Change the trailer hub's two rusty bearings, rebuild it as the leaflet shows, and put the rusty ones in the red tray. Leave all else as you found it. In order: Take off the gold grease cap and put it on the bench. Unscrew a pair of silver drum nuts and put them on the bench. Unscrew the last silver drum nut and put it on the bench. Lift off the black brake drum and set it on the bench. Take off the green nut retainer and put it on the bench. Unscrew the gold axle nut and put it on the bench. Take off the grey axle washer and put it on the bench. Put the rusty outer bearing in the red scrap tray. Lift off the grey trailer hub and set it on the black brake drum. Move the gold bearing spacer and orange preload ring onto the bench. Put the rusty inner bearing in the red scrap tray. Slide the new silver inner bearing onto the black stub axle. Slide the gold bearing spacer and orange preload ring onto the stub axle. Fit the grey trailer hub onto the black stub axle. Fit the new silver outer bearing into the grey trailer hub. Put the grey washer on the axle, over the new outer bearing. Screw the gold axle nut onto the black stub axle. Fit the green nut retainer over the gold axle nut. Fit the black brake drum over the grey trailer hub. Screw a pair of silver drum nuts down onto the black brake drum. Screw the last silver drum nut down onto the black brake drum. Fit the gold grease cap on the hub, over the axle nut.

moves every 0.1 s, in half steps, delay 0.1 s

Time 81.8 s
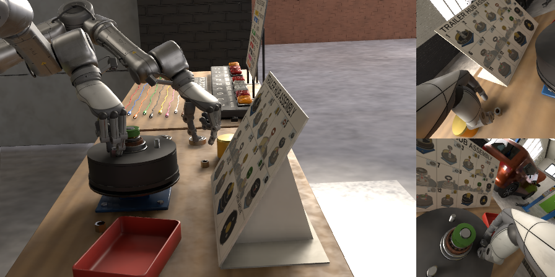C517 R446586515500600502553502415009t516533635i517569635m507547580r489543571e406502457 L493601573500600499414500550017t515473634i516426635m507453580r489457571e404527639

R497498497497508500500t501507498i501493498m500500499
R497498497499496499500t501515495i502487495m500500497r500500497
R499498499500454500500t502520493i503482493m500500496e496498472
R499498499500410500500t502519493r500500497
R497496497500388500500t501518494m500500497r500500497
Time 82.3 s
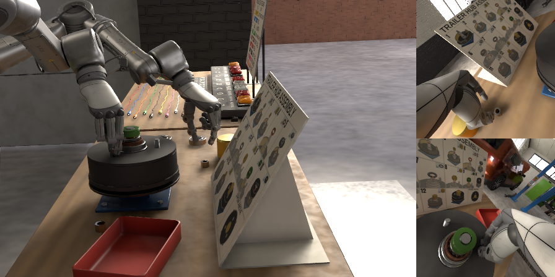C517 R446586515500600500550500414005t516535634i517567635m507547578r489544569e406502459 L494601573500600499414500550017t515473634i516426635m507453580r489457571e404527639

R497496497501382499500t501517495i502484495m500500497r500500497e483526384
R497496497503382500500t501517495m500500497r500500497
R497496497503380500500t501517495m500500497r500501497e470542378
R497498497503382500500t501517494m500500497r500501497
R497496497503388500500t501513496i502487496r500500498
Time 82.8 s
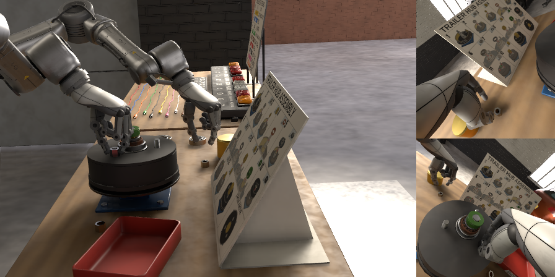C517 R446586515499600499599501487005t516536634i517567635m507547574r489544565e401508432 L493601573500600499414500550017t515473634i516426635m507453580r489457571e404527639

R499496499503426500500t500504499i501496499m500500501r500499501
R499496499504468498500t500499500i500500499m500500502r500499502
Ri500501500
R497498500501506501500t500499500
R499498499501546501500i500501500e514486532
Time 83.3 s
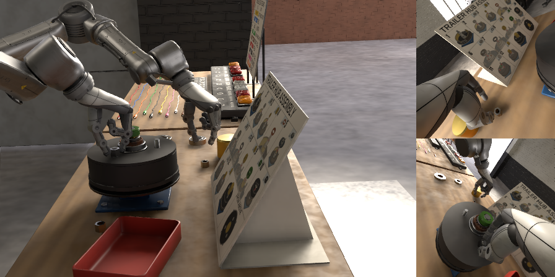C517 R446586515500600500587500550007t516535634i517569635m507547573r489543564e396513419 L493601573500600499414500550017t515473634i516426635m507453580r489457571e404527639

R497498500500588500500t500497500i500502500
R499498501500614500500t500496500i500504500e536464598
R497498503499620499500t499496500i499503500m500500502r500500502
R499498501497620500500t500497500i500501500m500499503r500500504e532464627
R497498500497618500500t500502500i499499500m500500506r500500506
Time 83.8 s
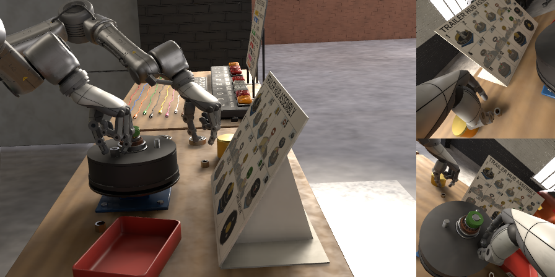C517 R446586515499600501598501480013t515531634i517573635m507547574r489543565e402507435 L493601573500600499414500550017t515473634i516426635m507453580r489457571e404527639

R497498500497618500500t501505500i500496500r500500505e522480623
R497498500497612500500i500495500
R497498500496574502500t501504500i501495500
R497500497496532502500t500499500i501495500
R497498497497508500500t500502499i500497499
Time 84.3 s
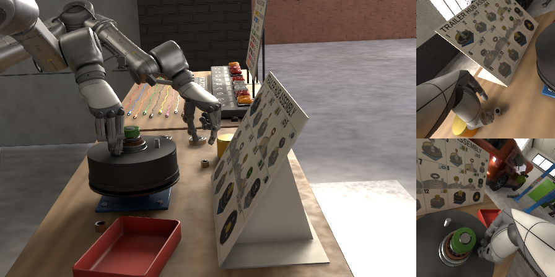C517 R446585515500600501543501410008t516534634i516569636m507547580r489543571e407502460 L494601573500600499414500550017t515473634i516426635m507453580r489457571e404527639

R497498497499496499500t501510497i501491497m500500498r500500498
R499498499500456500500t502518495i502485495m500500496r500500497
R499498499500412500500t502519494i503483494r500500497
R497498497500386500500t502518494m500500497r500500497e486514399
R496498496501382499500t502517494m500500497r500500497
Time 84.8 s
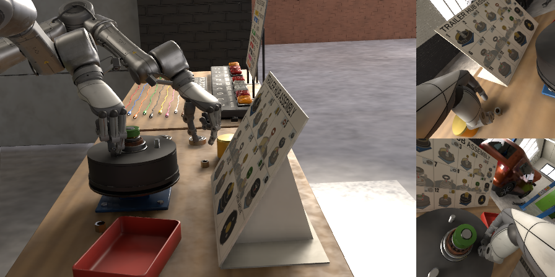C517 R446586515500600500565500424005t516536634i517566635m507548576r489543569e406503455 L493601573500600499414500550017t515473634i516426635m507453580r489457571e404527639

R497498497503380500500t501517494m500500497r500500497e476534378
R497498497503380500500t502517494m500500497r500500497
R497498497503380500500t502517494m500500497r500501497
R497498497503388500500t501513496i501487496r500500498e466540407
R499496499503426500500t500504499i500495499m500500501r500500501
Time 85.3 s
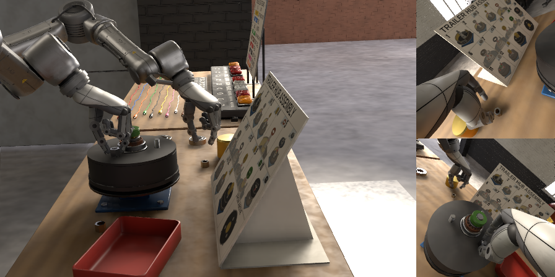C517 R446586515499600499598501519004t516537633i517567635m507548572r489544564e400511426 L493601573500600499414500550017t515473634i516426635m507453580r489457571e404527639

R499498499t500499500i501500500
R499498499503494500500t500499500i501500500
Rt500499500i501500500r500500501
Rt500499500i500501500
Rt500497500i500503500
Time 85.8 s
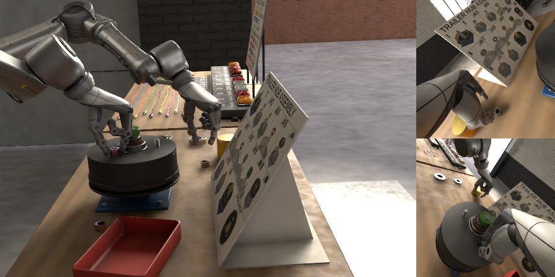C517 R446585515500600500587500550007t516535634i518568635m507548573r489544565e396513419 L493601573500600499414500550017t515473634i516426635m507453580r489457571e404527639

hold
Rt500497500m500500501
Rt499497500i499501500m500499503r500500503
R497498500i499501500m500499504r500500504
Ri499501500m500499504r500500504
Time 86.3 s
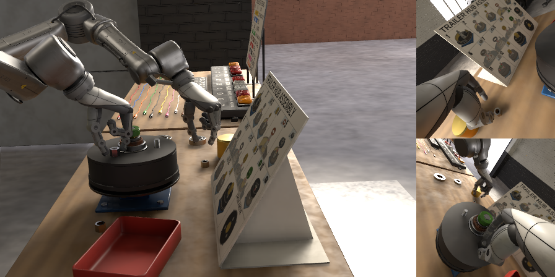C517 R446585515500600500587500549012t515531634i517571635m507547574r489544566e396513419 L493601573500600499414500550017t515473634i516426635m507453580r489457571e404527639

Rt500499500r500500503
R499498501m499500502
Rm499500502
R497498500500524500500m500501502r500500501
R497500500500568500500
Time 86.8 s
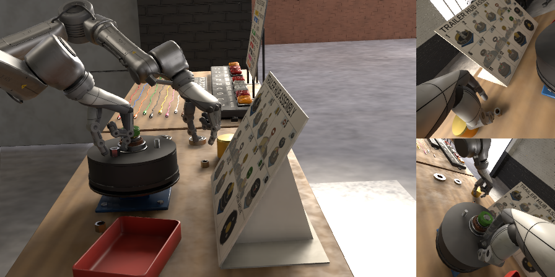C517 R446585515500600500587500549013t515529634i517572635m507546579r489543571e397513419 L493601573500600499414500550017t515473634i516426635m507453580r489457571e404527639

R497498500500604500500e533470584
R499498501499616499500
R499496501499618499500e533460622
R499498501497618500500
R497498500497620500500t500502501i499497500e525474628
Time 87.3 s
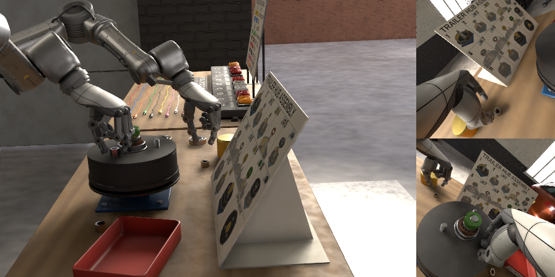C517 R446586515499600502595501470014t515529634i517572635m507547580r489543571e403506438 L493601573500600499414500550017t515473634i516426635m507453580r489457571e404527639

R497498500496618502500t501503501i500495500
R497496500494594500500t501504500i500495500
R497498500497550500500t501505500i501494500
R497498497497518500500t500502499i500497499
Rt500507498i501491497m500500499r500500498
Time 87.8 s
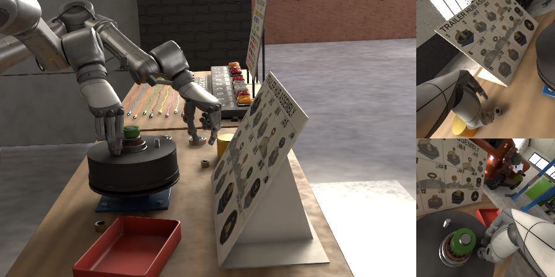C517 R446585516500600501542501409009t516533634i516569636m507547580r489543571e407503461 L494601573500600499414500550017t515473634i516426635m507453580r489457571e404527639

R497498500499476499500t501513496i502486495m500500496r500500497
R497498500500432500500t501513496i502489496r500500497
R499498499500396500500t501512497i502488497m500500497r500500497e489510413
R497498497503384500500t500512496i502485495m500500497r500500497
R497498497503382500500t501514496i503484495m500500497r500500497e480530382
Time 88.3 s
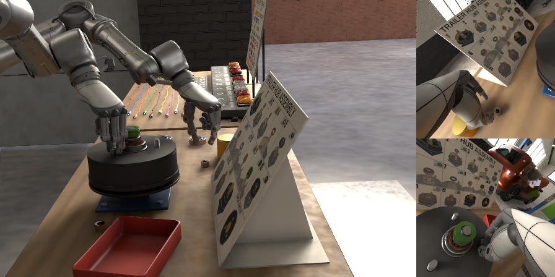C517 R446585515499600499573500432005t516536634i517567635m507547576r489544568e406503452 L493601573500600499414500550017t515473634i516426635m507453580r489457571e404527639

R499498499503382500500t501515495i503482494m500500497r500500497
R497498500501380499500t501515495i503483494m500500497r500501497e469544382
R497498500503380500500t501516495m500500497r500501497
R497498500503406500500t500508498i501491498m500500499r500500499
R497498500504450498500t500499500i501500500m500500502r500499502
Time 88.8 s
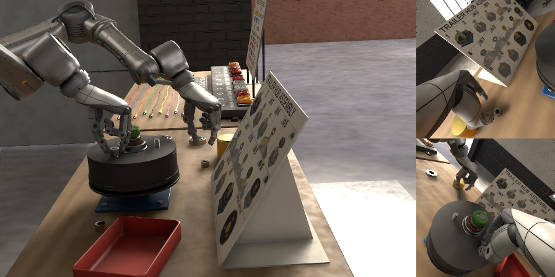C517 R446585515500600498596501529005t516536634i517567635m507548572r489544563e399511424 L494601572500600499414500550017t515473634i516426635m507453580r489457571e404527639

R497498500503482500500i500501500
Rt500499500
R497498500501524501500i500500499
R497500500501570501500t500499500i500501500e522482549
R499498501500604500500t499497500i500503500
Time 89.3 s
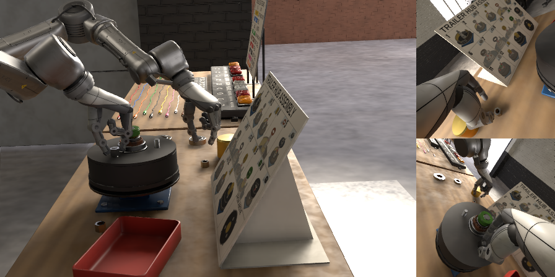C517 R446585515500600500589500545008t516534634i517569635m507548574r489543565e397514420 L493601573500600499414500550017t515473634i516426635m507453580r489457571e404527639

R500496503499618499500i500503500e537460609
R499496501499620499500t500497500i500502500
R497498500497620500500t500498500m500500502r500500503e529464629
R497498500496620499500t500503500i499497500m499499507r500500506
R497496500496620499500t501504500i500496500
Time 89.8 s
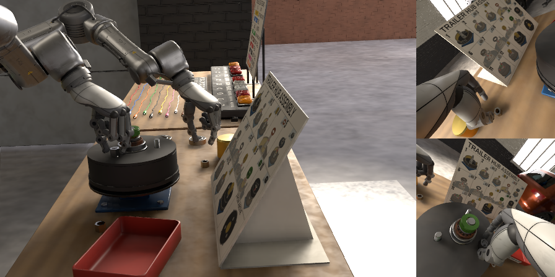C517 R446586515499600502587502451013t515531634i517572635m507548574r489543566e405505444 L493601573500600499414500550017t515473634i516426635m507453580r489457571e404527639

R497498500497596500500i500496500
R497496500497552500500t500503500i500495500
Rt500499500i500499500
R497498497497504500500t500505499i501492498m500501499r500500499
R497498497499476501500t501513496i502486495m500500496r500500497
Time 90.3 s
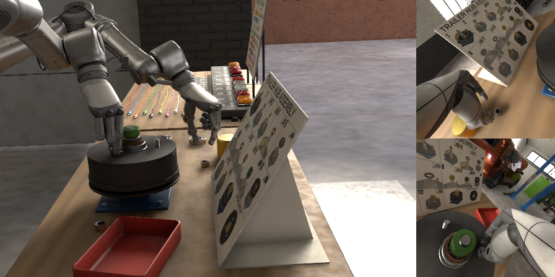C517 R446585515500600501540500408008t516534634i516569636m507547580r489543571e407503461 L494601573500600499414500550017t515473634i516426635m507453580r489457571e404527639

R499498499500432500500t501513496i502488496e492502451
R499498499501396499500t500509497i501490497m500500497r500500497
R497496497501384499500t500510497i501490497m500500497r500500497
R497496497501382499500t501511496i502488496m500500497r500500497e480530382
R497498497501382499500t501513496i503486496m500500497r500500497
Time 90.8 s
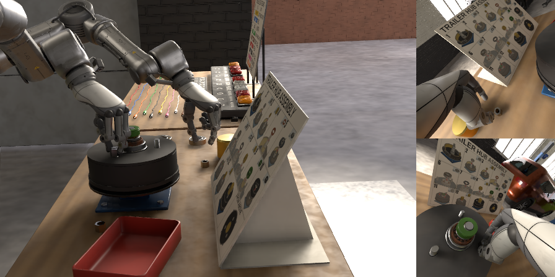C517 R446585516500600500585500448005t516536633i517567635m507547576r489543567e405505447 L493601573500600499414500550017t515473634i516426635m507453580r489457571e404527639

R497498497503380500500t501515495i503485495m500500497r500501497
R497496497503380500500t501515495m500500497r500501497e463542391
R499496499503404500500t500508498i500492498m500500499r500500499
R499496499503448500500t500499500i499500500m500500502r500499502
hold
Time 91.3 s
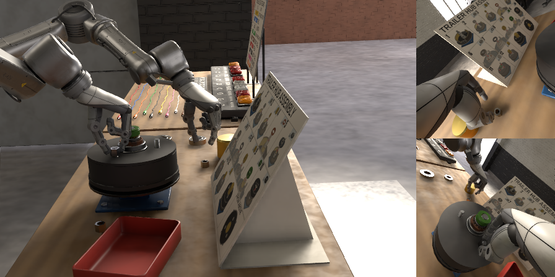C517 R446585515500600499590501543004t516536633i517567635m507547572r489544563e398513421 L494601572500600499414500550017t515473634i516426635m507453580r489457571e404527639

R499498499503498500500t500499500i501501500
R497498500501524499500t500499500
R497500500500568500500i500501500
R499498501500604500500t500498500i500502500e535470583
R499498501500618500500i500502499
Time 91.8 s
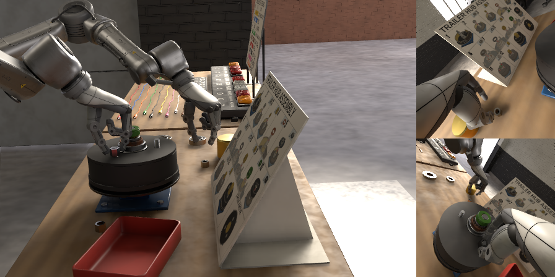C517 R446585515500600500595500531008t516534633i518569635m507547574r489543565e399513422 L493601572500600499414500550017t515473634i516426635m507453580r489457571e404527639

R499498501499620499500i500501499e533458622
R497498500497620500500t500499500
R497496500497620500500t500501501i499498501m500500506r500500506
R497498500497618500500t500503501i499495501e520486618
R497498500494594500500i499498501
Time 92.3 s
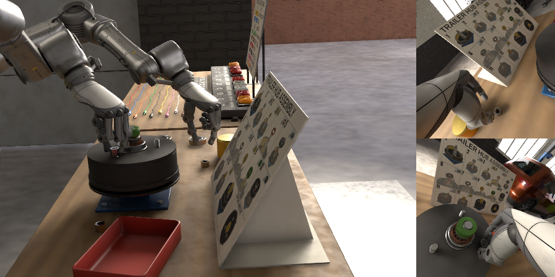C517 R446585515500600502575502434010t516532634i517571635m507547575r489543566e406505449 L493601573500600499414500550017t515473634i516426635m507453580r489457571e404527639

R496498499494550500500t500501500i500499500
R496498499497516500500t500507498i501492498m500500499
Rt501513495i502485495m500500496r500500497
Rt502518494i503482494
R499498499500474500500t502517494m500500497r500500497
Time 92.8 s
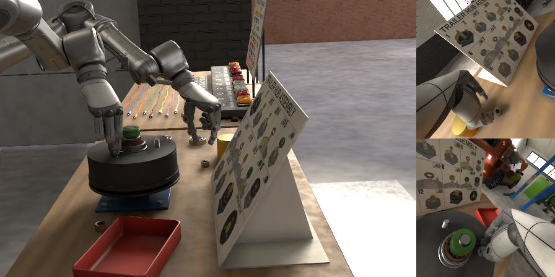C517 R446585515500600500541500409006t516535634i517568635m507547578r489543570e407503461 L493601573500600499414500550017t515473634i516426635m507453580r489457571e404527639

R499496499500430500500t502518494i503483494m500500497r500500497
R499496499500398500500t501517495m500500497r500500497
R499496499501386499500t501517495m500500497r500500497e485520394
R499496499503384500500t501517495m500500497r500501497
R499496499503382500500t501517494m500500497r500501497
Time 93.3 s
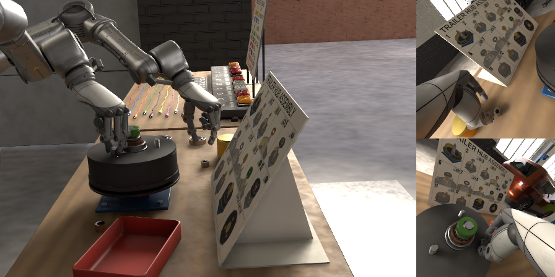C517 R446585515500600499586500449004t516536634i517567635m507547573r489543565e405505446 L493601572500600499414500550017t515473634i516426635m507453580r489457571e404527639

R499498499503382500500t501517494m500500497r500501497e467544383
R497498500503382500500t501517494m500500497r500501498
R497496500503408500500t501509498i501491498m500500499r500500499
R499496501503450500500t500499500i500499500m500500502r500500502
R499496501503484500500i500501500m500500502
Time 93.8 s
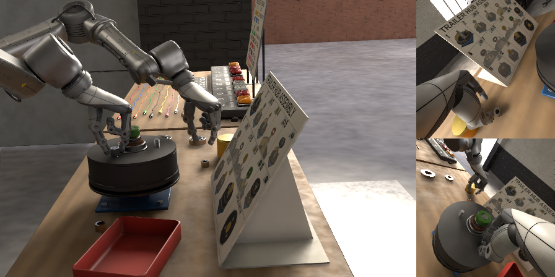C517 R446585515500600499590501544004t516537634i517567635m507547569r489545561e398514421 L494601572500600499414500550017t515473634i516426635m507453580r489457571e404527639

Rt500499500
R497500500501524501500i500501500
R497500500501570501500t500499500e524484547
R497500500500604500500t499497500i500504500
R499498501499618499500i500504500e537460609
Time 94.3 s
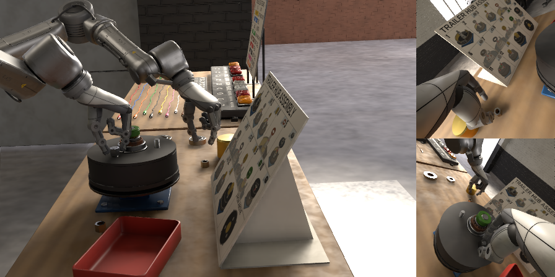C517 R446585515499600500595501532008t516534634i517569636m507547571r489545563e399513422 L493601572500600499414500550017t515473634i516426635m507453580r489457571e404527639

R499498501497620500500t500497500m500500501r500499501
R500496500496620499500t500497500i500501500m500501504r500499504
R499498499496620499500t501505500i500496500m499500509r500499508e524474625
R497498497497620500500i500495500
R496496499497596500500i500495500r500500504
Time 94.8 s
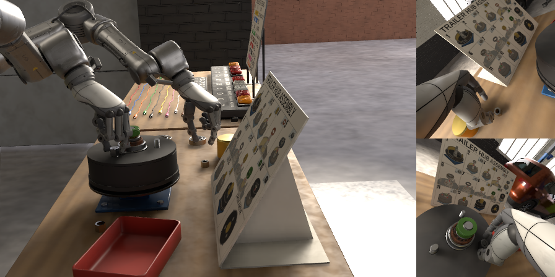C517 R446585515500600502575501434013t515531634i517573636m507548575r489543567e406505449 L494601573500600499414500550017t515473634i516426635m507453580r489457571e404527639

R496496499496552502500t500501500i500494500
R497498497497518500500t500504499i500495499
Rt501510497i501489497m500500497r500500497
R497498497499476499500t501511496i501490496
R499498499499432499500t501511497i501491497m500500497r500500497
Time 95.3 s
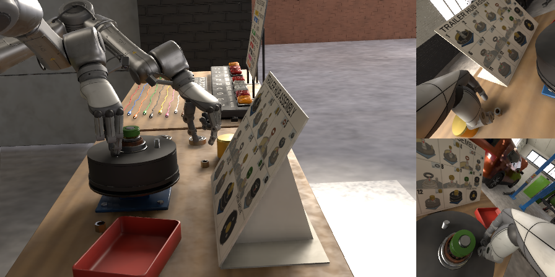C517 R446585515500600501540501408007t516534635i517568636m506547580r489543571e408504460 L494601573500600499414500550017t515473634i516426635m507453580r489457571e404527639

R497498497500398500500t501513497i501489497m500500497r500500497e489510415
R496496496500384500500t501514496i502487496m500500497r500500497
R497498497500380500500t501515495i502485495m500500497r500500497
R497498497503380500500t501517494i503483494m500500497r500500497e473540378
R497498497503380500500t501518494i503482494m500500497r500501497
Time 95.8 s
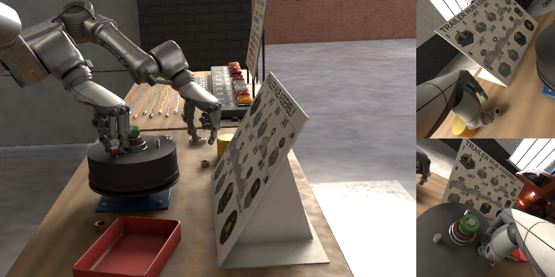C517 R446585516499600499594500467004t516537634i517567635m507548575r489544566e405507440 L493601573500600499414500550017t515473634i516426635m507453580r489457571e404527639

R497498497503382500500t501518494m500500497r500501497
R499496499503406500500t500509497i501491497m500500499r500500499e470532424
R499496499504450498500t500499500i500499500m500500502r500499502
R499498499503482500500i500501500
Rt500499500
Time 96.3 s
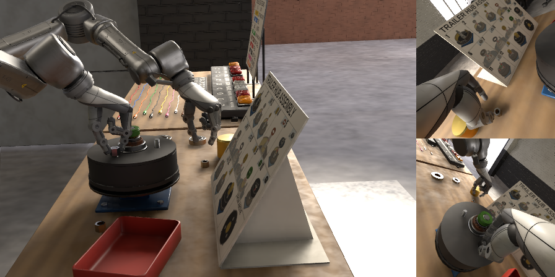C517 R446585515500600499587500549005t516536634i516567635m507548572r489544563e397514419 L493601572500600499414500550017t515473634i516426635m507453580r489457571e404527639

R499498499501524501500i500501500
R497498500500570500500t500499500
R499498501500604500500t499495500i499504500e535470583
R499498504499618499500t499494500i500505499m500500502r500500503
R499498501499620499500m500499504r500500505e534458621
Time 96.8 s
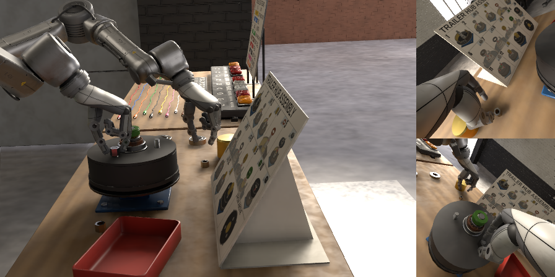C517 R446585515499600501599501512010t516533634i516571636m507548574r489543565e400512426 L494601572500600499414500550017t515473634i516426635m507453580r489457571e404527639

R497498500499618499500i500501500m500499504r500500505
R499496499496618499500t501505500i500495500m500499504r500500504
R497498500496620502500i500491500m500500503e519482620
R497498500496596502500i500495500e504476600
R497496500497552500500t500499500i500496500e495476564
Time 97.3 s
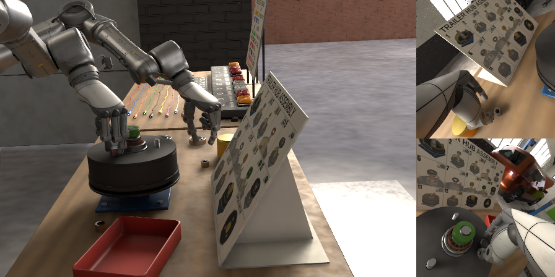C517 R446585515500600502560501420009t516532634i517570635m507547579r489543571e407504455 L494601573500600499414500550017t515473634i516426635m507453580r489457571e404527639

R496496499t500504499i500496499
R497496497499504499500t501511497i502489497m500500497r500501497
R497498497499476499500t501513496i502488496r500500497
R499498499500432500500t500507498i501494498m500500496r500500497
R499498499500396500500t500507498i501493498m500500497r500500497
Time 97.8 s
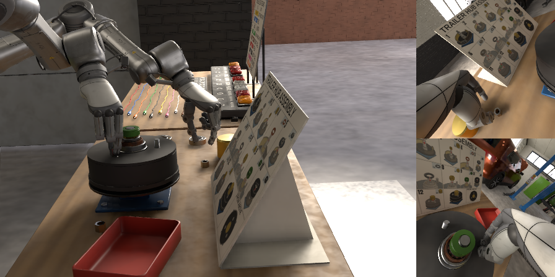C517 R446585515500600500541500409006t516535634i517567635m507547579r489544570e406501461 L493601572500600499414500550017t515473634i516426635m507453580r489457571e404527639

R497498497500384500500t500508498i501490497m500500497r500500497
R497498497501382499500t501510498i502488497m500500497r500500497
R499498499503380500500t501512497i502487496m500500497r500501497
R496498499503380500500t501514496i502485496m500500497r500501497e470548381
R496498499503382500500t501516495i502484495m500500497r500501497
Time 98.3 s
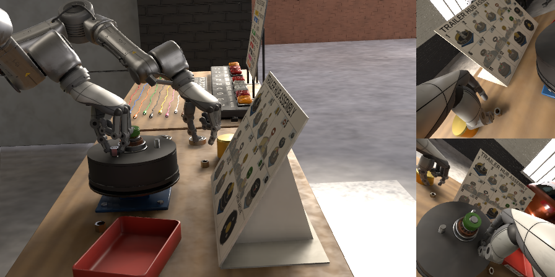C517 R446585515500600499597500477005t516536634i517567635m507547574r489544565e402507435 L493601573500600499414500550017t515473634i516426635m507453580r489457571e404527639

R499498499503406500500t500508498i501492498m500500499r500500499
R499498499503448500500t500499500i500499500m500500502r500499502
Rt500499500i500500499
Rt500499500i500500499
Rt500499500i500500499
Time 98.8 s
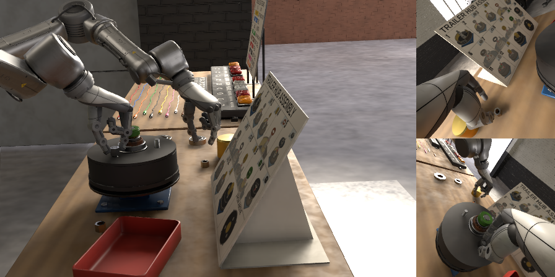C517 R446585515500600499587500550007t516535634i516569636m507547573r489544564e397513419 L493601573500600499414500550017t515473634i516426635m507453580r489457571e404527639

Rt500498500i500501500
Rt499495500i500504500
Rt499496500
Rr500500501
R497498500500520500500t500499500m500500502r500500503
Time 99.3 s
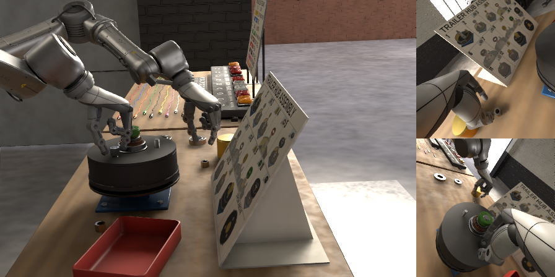C517 R446585515500600500587500550013t515530634i516572635m507547574r489544565e397513419 L493601573500600499414500550017t515473634i516426635m507453580r489457571e404527639

R497498500500564500500t500499500m500499504r500500505e521484545
R499498501500602500500m500500505r500500505
R500498503499616499500m500499504e535460608
R499498501499618499500m499500502r500500502
R497498500499620499500m499500502e529464627
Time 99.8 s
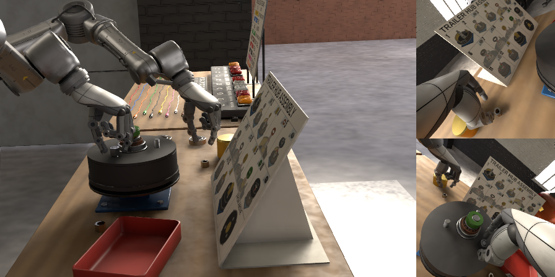C517 R446585515499600501598501483014t515529634i516573635m507546579r489544570e402509432 L493601573500600499414500550017t515473634i516426635m507453580r489457571e404527639

R497496500497620500500t501503500i500498500
R497496500494618500500t501504500i500495500
R497498500496598502500i500491500
R497498500497556500500t501504500i500496500
R497498497497520500500
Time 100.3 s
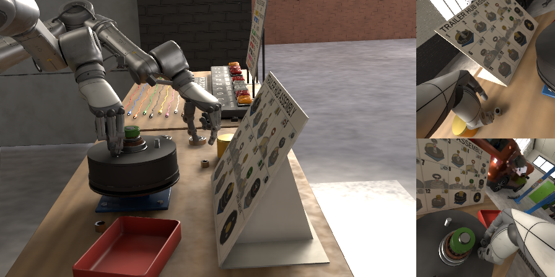C517 R446585515500600501543501410008t516533634i516569636m506547580r489544571e407503459 L494601573500600499414500550017t515473634i516426635m507453580r489457571e404527639

Rt501503500i500501499
R496498499500480500500t500505498i500493498m500500499e497498492
R499496499500436500500t501510497i502487497m500500497r500500497
R499496499500400500500t501509497
R497496497501384499500t500510497i502487496m500500496r500500497
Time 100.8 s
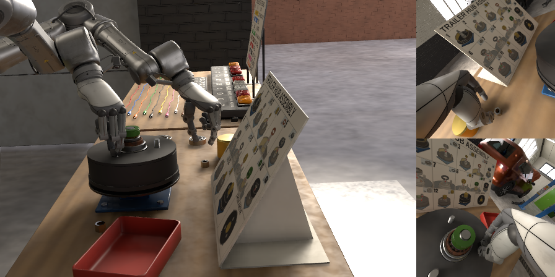C517 R446585515499600499564500423005t516536634i517567635m507547578r489544570e406502457 L494601573500600499414500550017t515473634i516426635m507453580r489457571e404527639

R497496497503382500500t501512496i502486495m500500497r500500497e480530382
R496496499503380500500t501514496i502484495m500500497r500500497
R496496499503380500500t501516495i503483494m500500497r500500497e469542382
R496496499503380500500t501515495m500500497r500501497
R497496497504402498500t500508497i501490497m500500499r500500499
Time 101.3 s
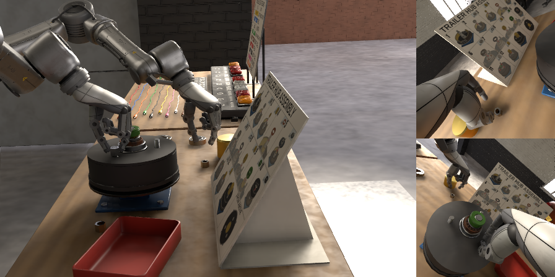C517 R446585515499600499599501517004t516536633i517566635m507547574r489544565e401509429 L494601573500600499414500550017t515473634i516426635m507453580r489457571e404527639

R499496499504444498500t500501500i500499500m500500502r500500501
Rt500499500i499500500
R497498500501496501500t500499500i500501500r500500502
R497498500501520501500t500499500
R497500500500564500500t500499500i500501500e520484543
